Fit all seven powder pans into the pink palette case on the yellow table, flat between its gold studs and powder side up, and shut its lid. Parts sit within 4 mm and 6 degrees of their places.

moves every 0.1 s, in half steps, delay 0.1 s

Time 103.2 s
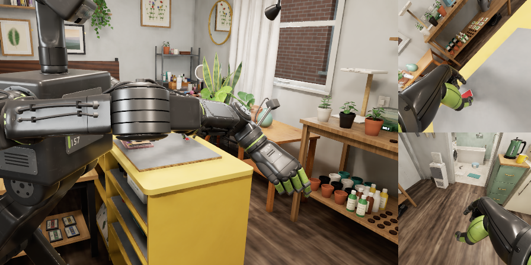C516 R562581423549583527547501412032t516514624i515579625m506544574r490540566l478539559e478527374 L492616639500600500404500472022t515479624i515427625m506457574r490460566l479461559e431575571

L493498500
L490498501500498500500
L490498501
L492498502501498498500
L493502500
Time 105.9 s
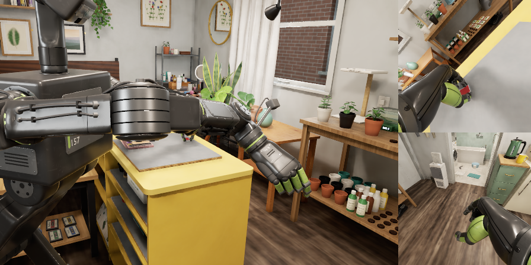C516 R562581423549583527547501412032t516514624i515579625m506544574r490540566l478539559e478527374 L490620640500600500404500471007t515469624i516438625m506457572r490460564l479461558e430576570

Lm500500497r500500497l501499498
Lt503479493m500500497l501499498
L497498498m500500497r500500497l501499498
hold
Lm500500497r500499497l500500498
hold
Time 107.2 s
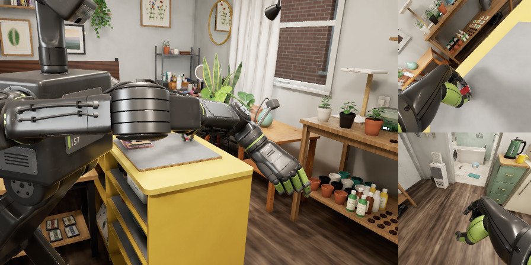C516 R562581423549583527547501412032t516514624i515579625m506544574r490540566l478539559e478527374 L489620640500600500404500471007t515469624i515438625m506456563r490458557l478459551e429577570

L492462498500494500500
L480454498500484500500
L469456498498472499500
L457458498500466500500
L448466497499464502500
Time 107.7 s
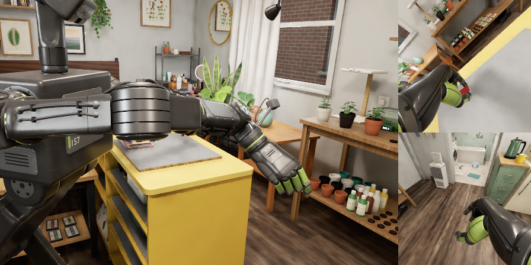C516 R562581423549583527547501412032t516514624i515579625m506544574r490540566l478539559e478527374 L486611640501600500409501460007t515469624i515438625m506455563r490458556l478458551e424577569

L442474496499462502500
L439480494500462500500
L438484495500462500500
L435486496499462502500
L435488496499462502500
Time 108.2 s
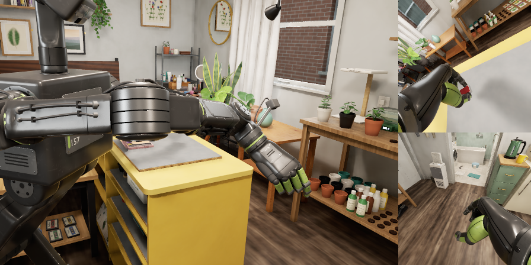C516 R562581423549583527547501412032t516514624i515579625m506544574r490540566l478539559e478527374 L471605639500600500428501430007t515469624i515438625m506455563r490458556l478458551e413583564

L438492495500462500500
L438494495500462500500
L436494494499462502500
L438492495499462502500
L438494495499462502500
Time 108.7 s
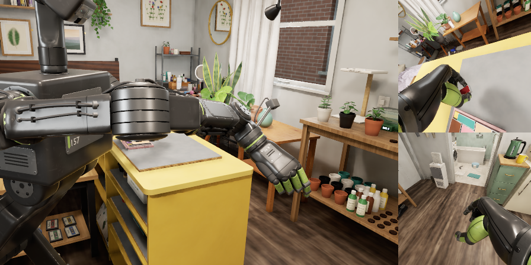C516 R562581423549583527547501412032t516514624i515579625m506544574r490540566l478539559e478527374 L453603638500600500458500409007t515469624i515438625m506455563r490458556l478458551e405587559

L435494496500462500500
L435494496500462500500
L436496494499462502500
L438498495499462502500
L438502495499462502500
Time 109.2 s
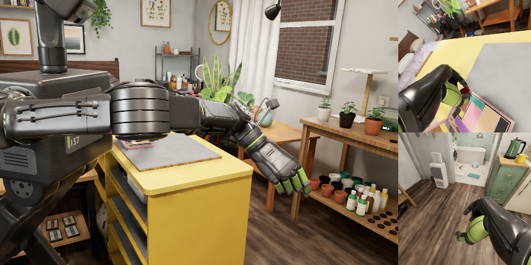C516 R562581423549583527547501412032t516514624i515579625m506544574r490540566l478539559e478527374 L436602637500600500492500400007t515469624i515438625m506455563r490458556l478458551e401590555

L438506495500462500500
L439512496500462500500
L442520496499462502500
L454528496499464502500
L465536496499470502500
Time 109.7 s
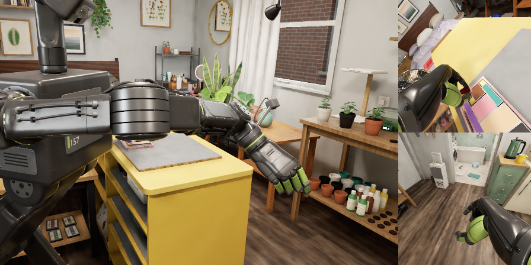C516 R562581423549583527547501412032t516514624i515579625m506544574r490540566l478539559e478527374 L420605637500600500528500404007t515469624i515438625m506455563r490458556l478458551e399592551

L480536498500482500500
L492532498500492500500
L495520497
hold
hold
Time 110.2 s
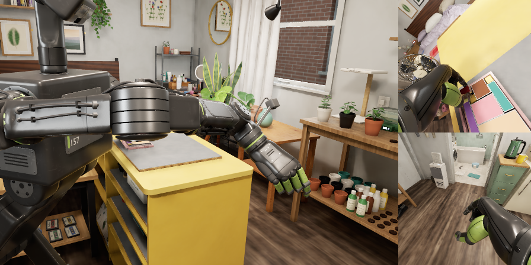C516 R562581423549583527547501412032t516514624i515579625m506544574r490540566l478539559e478527374 L414614636500600499543499410007t515469624i515438625m506455563r490458556l478458551e400595548

L501496498
hold
hold
L501496498
L503496499
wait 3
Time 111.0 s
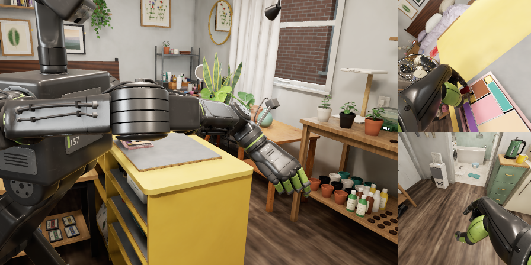C516 R562581423549583527547501412032t516514624i515579625m506544574r490540566l478539559e478527374 L415614637500600499543500410007t515469624i515438625m506455563r490458556l478458551e400595548

L497498498500500496500
L492500498501502487500
L490502497502504485500
L495504497
L499504497
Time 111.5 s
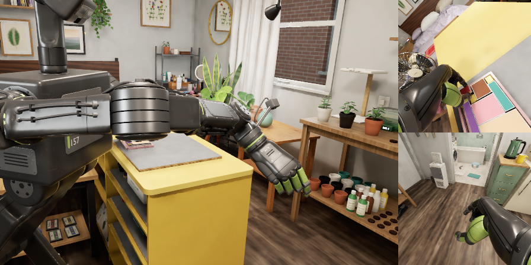C516 R562581423549583527547501412032t516514624i515579625m506544574r490540566l478539559e478527374 L414614636508600500541497409007t515469624i515438625m506455563r490458556l478458551e399596547

L504504498
L505504496
L502504497
L499504497
L498502499
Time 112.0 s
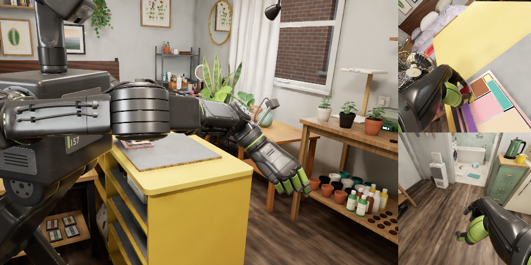C516 R562581423549583527547501412032t516514624i515579625m506544574r490540566l478539559e478527374 L414616636508600500541497409007t515469624i515438625m506455563r490458556l478458551e400597546

L499500497
L499500497
hold
hold
L501498498
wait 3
L498498499
hold
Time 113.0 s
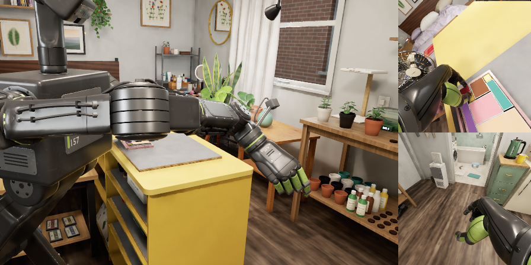C516 R562581423549583527547501412032t516514624i515579625m506544574r490540566l478539559e478527374 L414617636508600500541497409007t515469624i515438625m506455563r490458556l478458551e400597546

Lt502489497i502510497
Lt500499500i500500501
Lt500502500i500498500
Lt500504500i500496500
hold
L501498498
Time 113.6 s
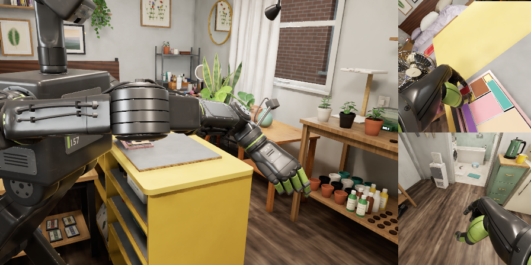C516 R562581423549583527547501412032t516514624i515579625m506544574r490540566l478539559e478527374 L414617636508600500541497409010t515471624i516436625m506455563r490458556l478458551e400597546

Li499497500
hold
hold
Lt500501500m500501503r500501502l500501501
L499492497m500500506r500501504l500502504
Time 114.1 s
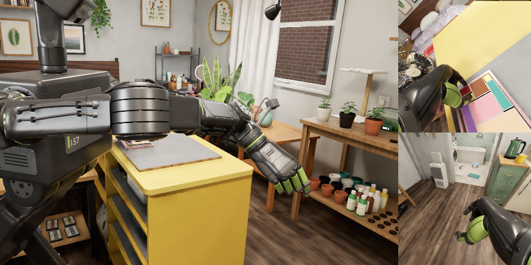C516 R562581423549583527547501412032t516514624i515579625m506544574r490540566l478539559e478527374 L414617636508600500541497409014t515473624i515433625m506455563r490458556l478458551e400597546

L499488497m500500506l500501503
L498480499m500500507r500501506l501501505
L498470499l501501504
L499470497m500501504r500500504l501501504
L501482498m500500502r500500502l500500502
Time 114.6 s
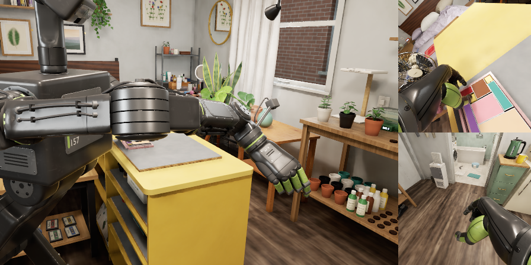C516 R562581423549583527547501412032t516514624i515579625m506544574r490540566l478539559e478527374 L414613636508600500541497409014t515474624i515432625m507456571r490460563l479461557e399596547

Lm500500502r500500502l500500502
Ll500500501
hold
L499492497500496500500t500505500i500495500
L499482497500490500500
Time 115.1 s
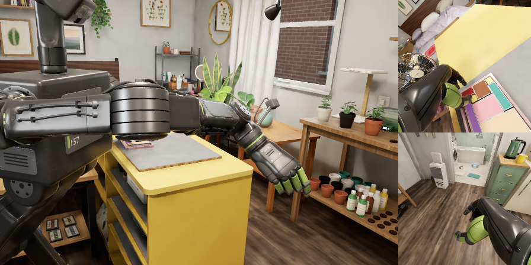C516 R562581423549583527547501412032t516514624i515579625m506544574r490540566l478539559e478527374 L414611636508600500541497409014t515474624i515432625m507457574r490460566l479461560e399595548

L499468497502484501500i500496500
L500454496501476503500
L500444493500470504500
L498438492500468504500
L497438489500466504500
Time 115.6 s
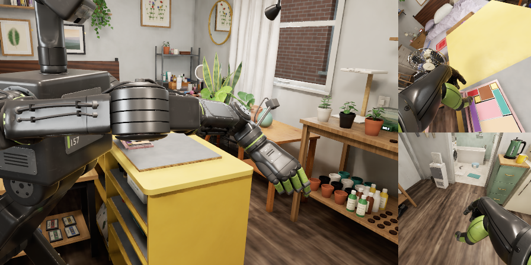C516 R562581423549583527547501412032t516514624i515579625m506544574r490540566l478539559e478527374 L414600635505600502559499419021t515479624i515428625m507457574r490460566l479461560e402592552

L494438487500464504500
L494444487501470505500e546488528
L491460483501476503500e595514517
L489474479499480502500e605518512
L489478479498482503500e585508509
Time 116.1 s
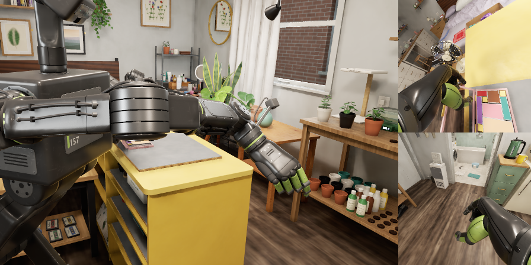C516 R562581423549583527547501412032t516514624i515579625m506544574r490540566l478539559e478527374 L412587632502600504579501439021t515479624i515428625m507457574r490460566l479461560e414589560

L485480475498480503500e571502505
L473484463498474503500e568502499
L466490452497468505500e560504494
L464492448497464505500e548504494
L464498451497466505500e536504494
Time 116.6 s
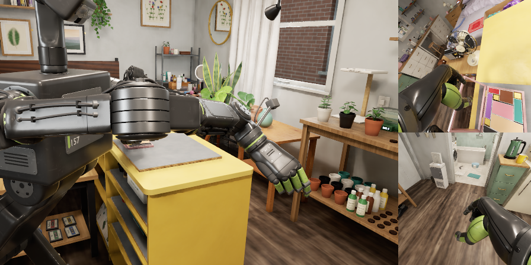C516 R562581423549583527547501412032t516514624i515579625m506544574r490540566l478539559e478527374 L406583623499600503592502460021t515479624i515428625m507457574r490460566l479461560e434591560

L468502455497470505500e526504492
L475506464497476505500e520506491
L484510476498482503500e517506491
L491510488499488502500e513504494
hold
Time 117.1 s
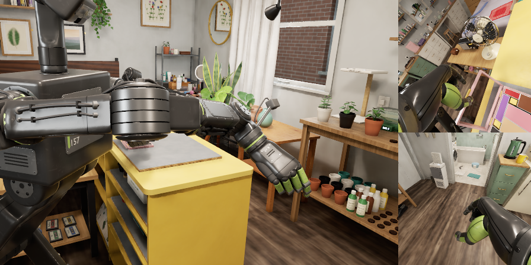C516 R562581423549583527547501412032t516514624i515579625m506544574r490540566l478539559e478527374 L399585613495600501598505483021t515479624i515428625m507457574r490460566l479461560e441592558

hold
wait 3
L497500498
hold
hold
hold
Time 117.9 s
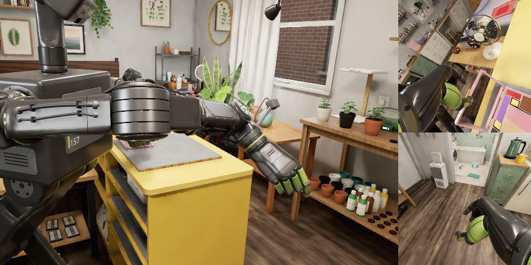C516 R562581423549583527547501412032t516514624i515579625m506544574r490540566l478539559e478527374 L399586613495600500599505484021t515479624i515428625m507457574r490460566l479461560e441592558

L502512501e517502494
L503526502502498501500e533506487
L506532501e540506484
L508530502e537504485
L513520505501500503500e531500488
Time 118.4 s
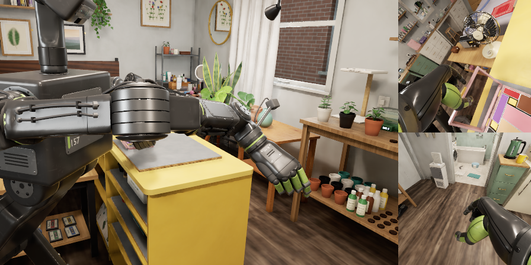C516 R562581423549583527547501412032t516514624i515579625m506544574r490540566l478539559e478527374 L400591614495600501599505485021t515479624i515428625m507457574r490460566l479461560e447593555

L523506509501500505500e527498490
L531494511503500511500e530496492
L534488513504500516500e536494491
L544486517504500521500e542492488
L553486520503500525500e544490485
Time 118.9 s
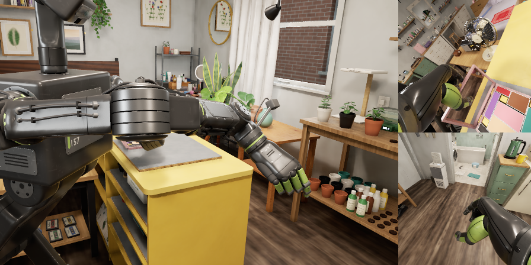C516 R562581423549583527547501412032t516514624i515579625m506544574r490540566l478539559e478527374 L407592617485599503598516485022t515479624i515427625m507457574r490460566l479461560e456593553

L562494525504500528500i500501500e529498482
L565502527505500531500
L566512526505500531500
L564520525506502529500
L556524524504502524500
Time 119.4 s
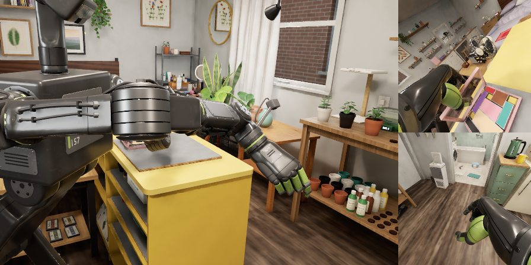C516 R562581423549583527547501412032t516514624i515579625m506544574r490540566l478539559e478527374 L424593625458590507589543486022t515479624i515428625m507457574r490460566l479461560e462592549

L547526523504500521500
L534528521502500515500
L527534516503500511500
L522538511502500508500
L518542509500500507500
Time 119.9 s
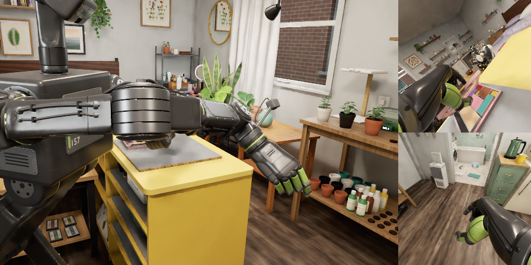C516 R562581423549583527547501412032t516514624i515579625m506544574r490540566l478539559e478527374 L435601631443582509581558488021t515479624i515428625m507457574r490460566l479461560e462591550

L513540505501500505500
L510534503501500505500
L504520500
hold
hold
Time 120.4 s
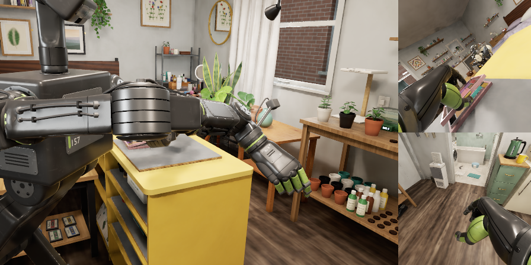C516 R562581423549583527547501412032t516514624i515579625m506544574r490540566l478539559e478527374 L438610632439579509578562488022t515479624i515428625m507457574r490460566l479461560e462590551

hold
L499504497502502504500
L501510498505502508500
L501514498
L500510500
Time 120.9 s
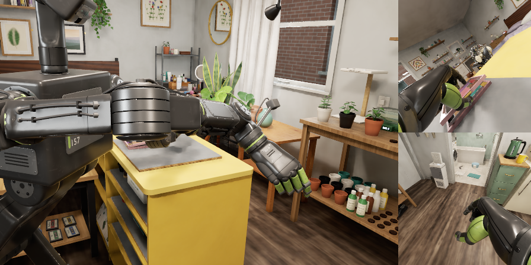C516 R562581423549583527547501412032t516514624i515579625m506544574r490540566l478539559e478527374 L438612632437576512576565489022t515479624i515428625m507457574r490460566l479461560e462591551

L498508499
L498504499
L498502499
L498500499
hold
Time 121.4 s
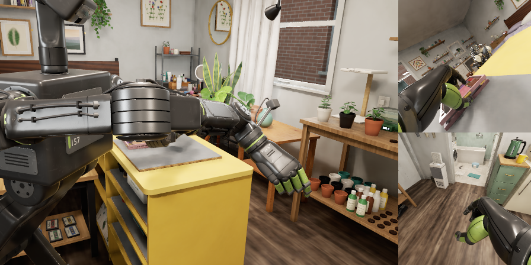C516 R562581423549583527547501412032t516514624i515579625m506544574r490540566l478539559e478527374 L439614632436576512575565489022t515479624i515428625m507457574r490460566l479461560e462590551

L498500499
hold
L497500498
L497500498
L499500497
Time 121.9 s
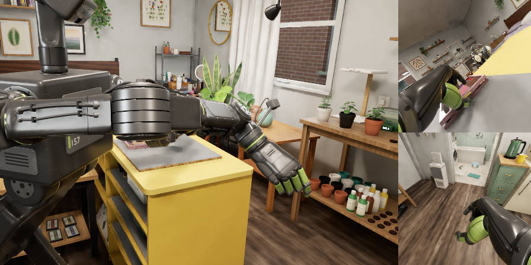C516 R562581423549583527547501412032t516514624i515579625m506544574r490540566l478539559e478527374 L439615633437576512576565489022t515479624i515428625m507457574r490460566l479461560e462590551

hold
L498498499
L498500499
hold
hold
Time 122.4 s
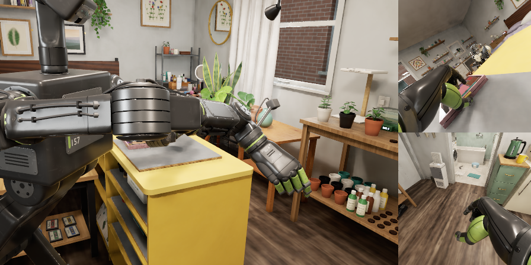C516 R562581423549583527547501412032t516514624i515579625m506544574r490540566l478539559e478527374 L439615633437576512576565489022t515479624i515428625m507457574r490460566l479461560e462590552

L500496500
hold
hold
L499498497
L501498498
L501496498
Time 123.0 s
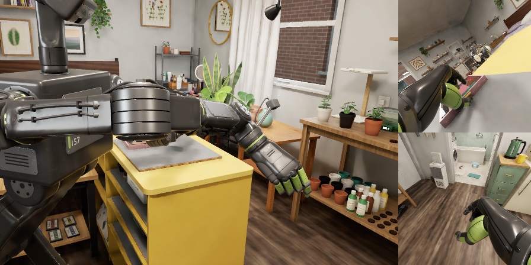C516 R562581423549583527547501412032t516514624i515579625m506544574r490540566l478539559e478527374 L439615633437576512576565489022t515479624i515428625m507457574r490460566l479461560e462589552

L502494501
L503494502
L506492501
L504484500
L501476498
